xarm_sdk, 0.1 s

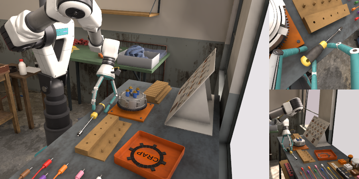R 371 -111 21, 9 -54 -84, -79 -55 27, 60, tips 0 -31 200, 44 26 199, -24 14 200. Base. Camera 848 -803 482, -37 84 -40, 91 42 4
arm.set_servo_cartesian([371.0, -110.6, 20.8, 162.4, -28.2, -46.9])
arm.set_gripper_position(292)
arm.move_thumb(0.0, -30.7, 200.3)
arm.move_index(44.1, 25.8, 199.4)
arm.move_middle(-23.7, 14.2, 200.4)
base.move(0.0, 0.0, 0.0)

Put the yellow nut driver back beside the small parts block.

arm.set_servo_cartesian([370.7, -107.6, 28.2, 162.3, -28.2, -46.9])
arm.set_gripper_position(298)
arm.move_thumb(0.0, -32.7, 200.2)
arm.move_index(44.1, 25.9, 199.3)
arm.move_middle(-23.4, 14.8, 200.4)
base.move(0.1, -0.2, 0.0)
